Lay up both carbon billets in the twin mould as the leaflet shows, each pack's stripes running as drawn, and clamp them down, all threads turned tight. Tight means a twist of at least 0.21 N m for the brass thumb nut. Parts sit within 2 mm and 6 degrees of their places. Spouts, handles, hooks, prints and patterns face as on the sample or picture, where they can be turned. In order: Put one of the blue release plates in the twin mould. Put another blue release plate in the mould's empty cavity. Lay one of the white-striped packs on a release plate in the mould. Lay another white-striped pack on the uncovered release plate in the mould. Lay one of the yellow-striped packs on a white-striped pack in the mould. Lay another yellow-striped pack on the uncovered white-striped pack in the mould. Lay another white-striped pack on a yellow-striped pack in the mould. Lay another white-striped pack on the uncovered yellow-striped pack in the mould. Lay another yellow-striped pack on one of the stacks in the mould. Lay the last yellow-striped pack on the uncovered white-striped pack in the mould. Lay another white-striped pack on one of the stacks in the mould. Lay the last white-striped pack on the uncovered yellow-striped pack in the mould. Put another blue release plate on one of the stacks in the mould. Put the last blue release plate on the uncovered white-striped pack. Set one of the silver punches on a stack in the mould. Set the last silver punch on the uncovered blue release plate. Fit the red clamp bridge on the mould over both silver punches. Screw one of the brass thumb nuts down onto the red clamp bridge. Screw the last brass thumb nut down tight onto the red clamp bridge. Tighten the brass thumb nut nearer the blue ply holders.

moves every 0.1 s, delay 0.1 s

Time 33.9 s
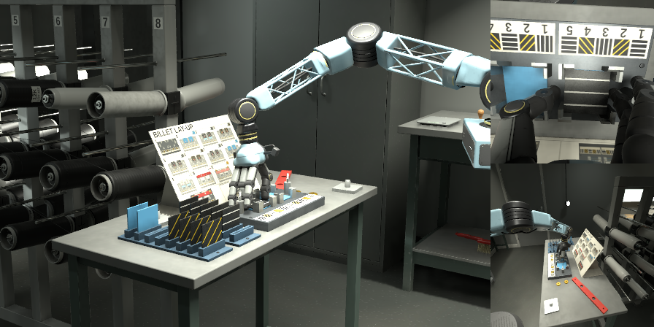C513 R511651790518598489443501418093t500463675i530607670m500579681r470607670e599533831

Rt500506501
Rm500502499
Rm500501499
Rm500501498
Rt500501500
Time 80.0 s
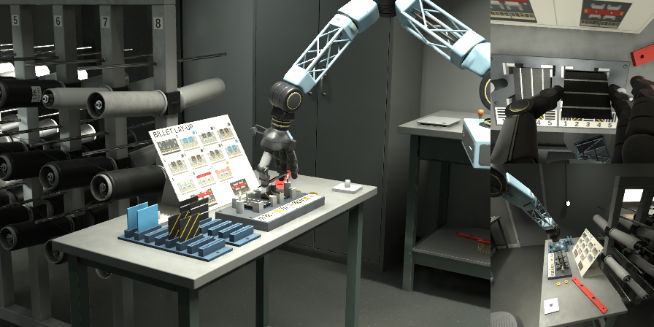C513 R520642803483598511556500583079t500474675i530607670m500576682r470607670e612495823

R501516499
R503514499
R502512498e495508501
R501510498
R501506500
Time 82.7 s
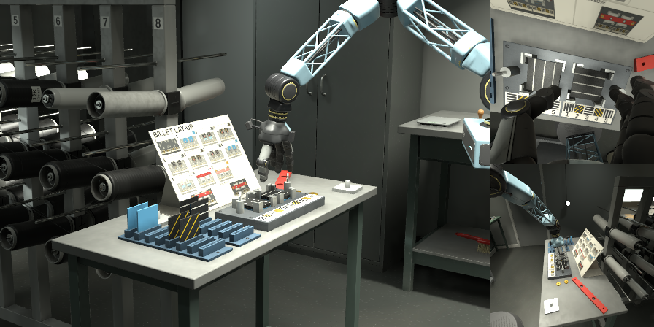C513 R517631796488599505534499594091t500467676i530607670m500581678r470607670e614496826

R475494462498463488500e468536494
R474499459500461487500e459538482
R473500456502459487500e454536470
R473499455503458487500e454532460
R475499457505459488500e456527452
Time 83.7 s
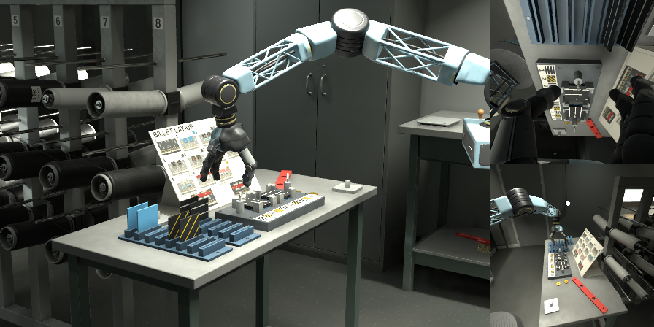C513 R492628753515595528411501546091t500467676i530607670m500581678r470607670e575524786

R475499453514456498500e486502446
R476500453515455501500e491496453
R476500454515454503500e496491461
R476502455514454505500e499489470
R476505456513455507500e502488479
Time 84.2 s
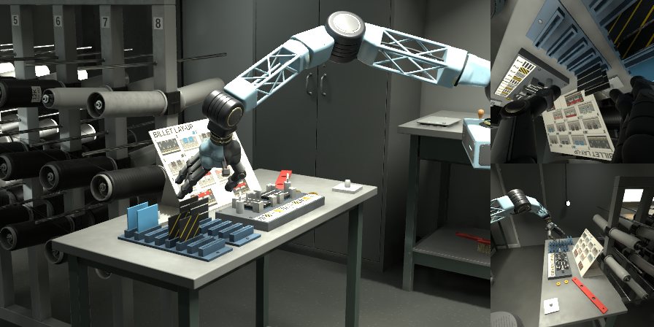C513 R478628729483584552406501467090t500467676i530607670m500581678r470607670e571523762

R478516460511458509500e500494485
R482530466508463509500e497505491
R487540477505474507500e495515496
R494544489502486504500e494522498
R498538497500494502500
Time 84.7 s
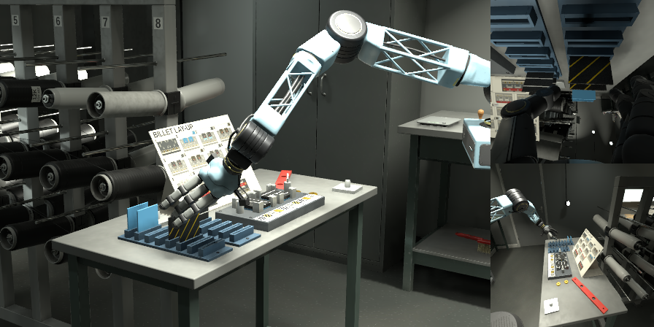C513 R468640711443571542441501419090t500467676i530607670m500581678r470607670e569527756

R500529500
R500516500
R501507500
hold
hold
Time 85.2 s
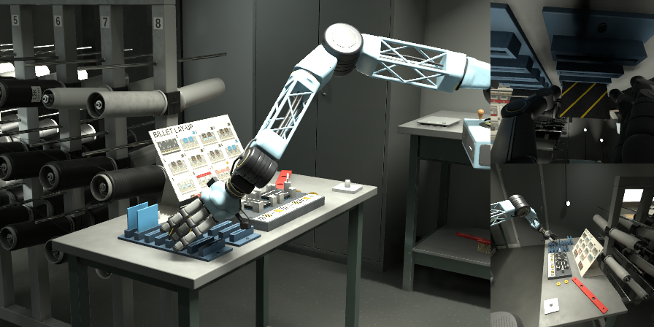C513 R468651711441571540444500417090t500467676i530607670m500581678r470607670e568532755

R500500501
hold
Rt500504500m500492501
Rm500484503
Rm500484503
Rt500503500m500484502
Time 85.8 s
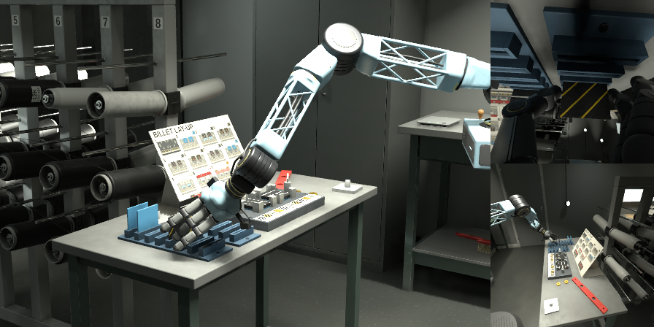C513 R468651711441571540444500417081t500469676i530607670m500573679r470607670e568532755

Rt500506499m500484502
Rt500509498
Rt500512497
Rt500514496
Rt500515495
Rt500516495
hold
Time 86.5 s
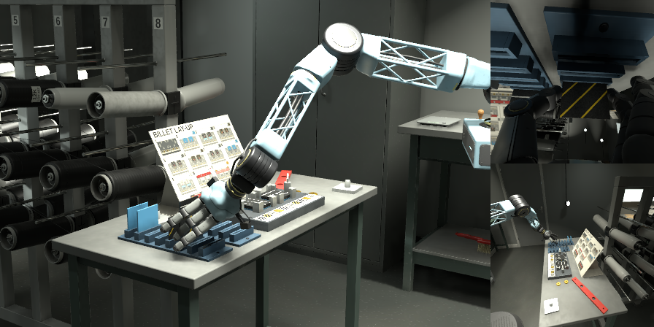C513 R468651711441571540444500417079t500472676i530607670m500575679r470607670e568532755

hold
R500486500
R501471500e505482507
R503455504498501497500e509471515
R507451512495503493500e512466523
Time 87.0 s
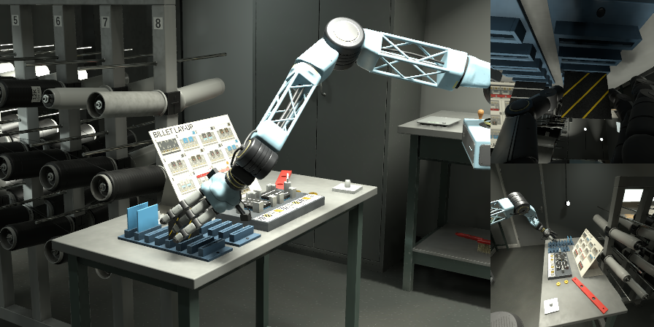C513 R468641711442572539444500417079t500473675i530607670m500575679r470607670e570525758

R513454525491506487500e515467536
R521465536486510482500e515477548
R525479545482515479500e515491557
R528489550479519478500e514502560
R530497552478523480500e516509561
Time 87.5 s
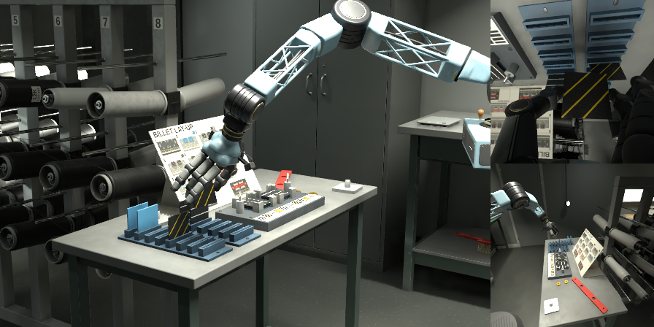C513 R480625730474593526428500431079t500473675i530607670m500576679r470607670e577515783

R530497553478526483500e519511561
R531499552479529487500e523510561
R530499550481531490500e527507559
R529500547483532493500e531504556
R528499545484533496500e536500554
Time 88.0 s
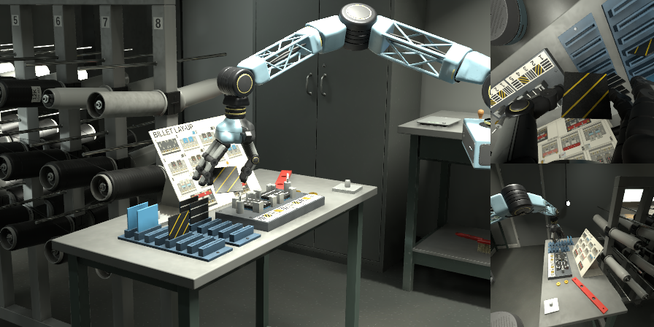C513 R495624755500600497403499476079t500473675i530607670m500576679r470607670e591518813

R528500545486536498500e541494551
R529501545488538500500e544490547
R529505543490539501500e546486541
R528510539492538502500e543484532
R520516528495529502500
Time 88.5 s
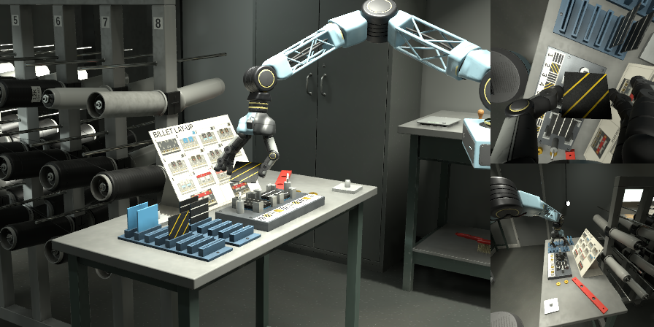C513 R510626777489597479410499543079t500474675i530607670m500576679r470607670e613511836

R511518516497517501500
R504513506499507500500
hold
hold
hold
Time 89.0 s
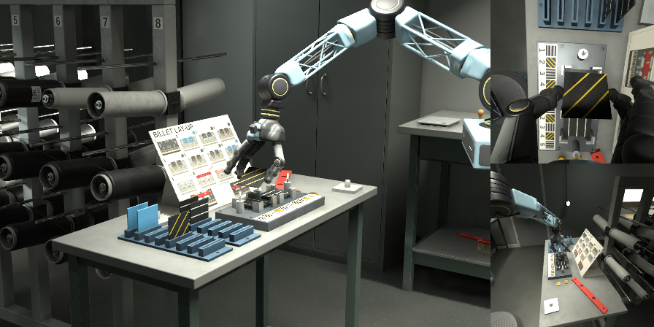C513 R513631781485597479417500556079t500474675i530607670m500576679r470607670e617510838

R499510499
R500520498
R500526497501500501500e492512500
R500525498
R501522499
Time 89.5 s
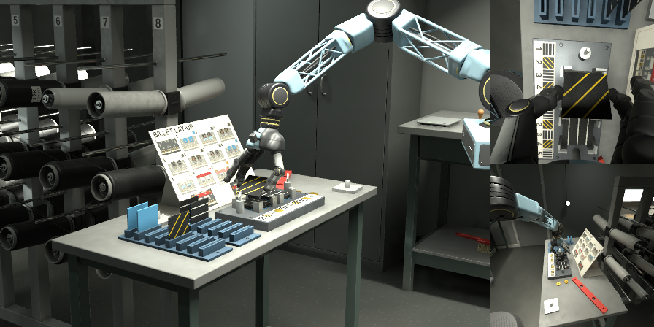C513 R513642780485597479417499556079t500474675i530607670m500576679r470607670e614515838

R500519500
R500516501
R502515502
R501512501e498508502
R500510501
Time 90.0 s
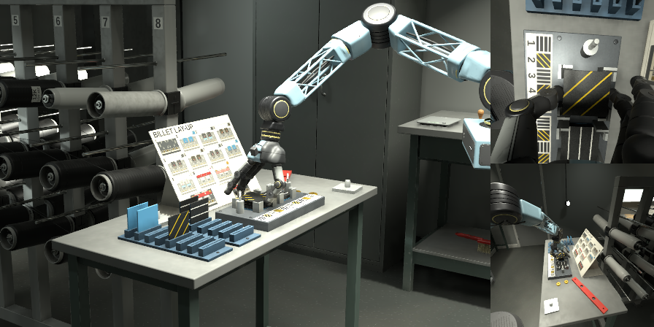C513 R513649780485597479417499556078t500474675i530607670m500575679r470607670e611519838

R500506501
hold
Rt500496501
Rt500494501
R500501500t500490500m500502501
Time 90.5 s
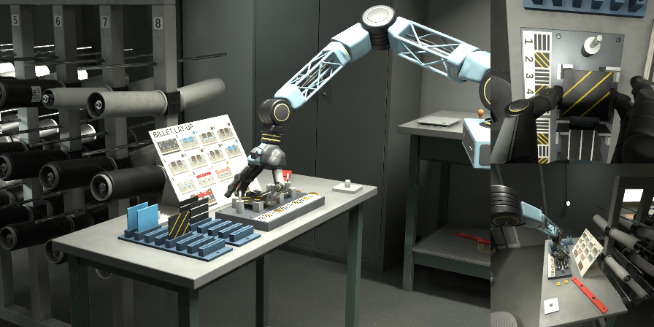C513 R513651781484597479417498556080t500469676i530607670m500572679r470607670e611520838

Rt500490498m500502501
Rt500494498
Rt500501499m500502501
Rt500505500m500502501
Rm500504500
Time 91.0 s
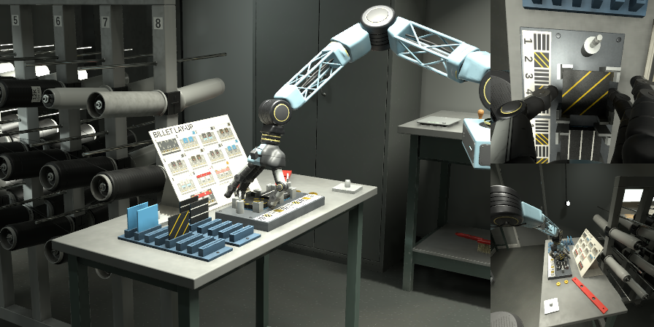C513 R513651780484597479417499556090t500464675i530607670m500578681r470607670e611520838

Rt500503501m500508498
Rm500508498
hold
hold
Rm500501499
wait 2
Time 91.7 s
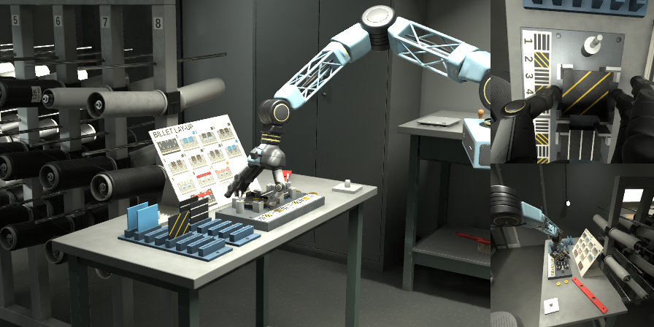C513 R513651780485597479417499556096t500467676i530607670m500586678r470607670e611520838

R500487500
R499472499500498500500
R494457493501491499500e505487498
R488453484502483498500e497494494
R477461473504472498500e479504483
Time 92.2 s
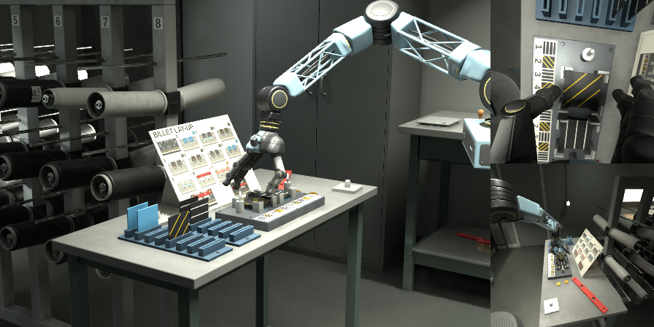C513 R511635778488597479411499546096t500467676i530607670m500586678r470607670e612515837

R469473464507462497500e461513469
R465487459510460497500e452518458
R466496459511463499500
R468498460513466501500
R468498460515467503500
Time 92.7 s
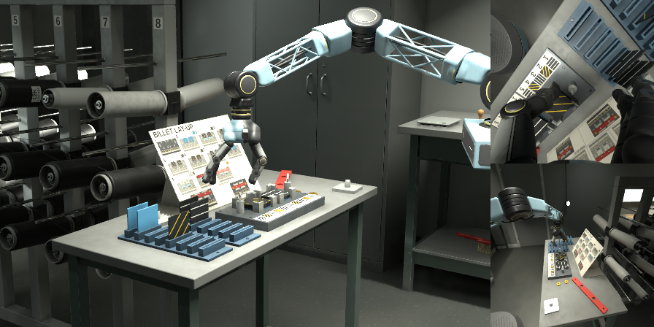C513 R494628759501600493402499480096t500467676i530607670m500586678r470607670e591522816

R466499457518469506500e468499443
R465499455519470510500e472497443
R464499453521472514500e477492441
R463499452522474517500e481489439
R464503451523477521500e484491439
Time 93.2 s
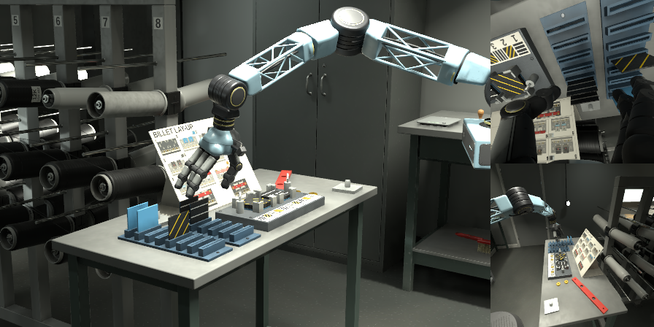C513 R475628736479595523426500433096t500467676i530607670m500586678r470607670e577520785

R465508454522481523500e487497442
R470520460518486522500e487508446
R476533468514490520500e487519453
R486542481509494514500e488527467
R494543491504497507500e490529481
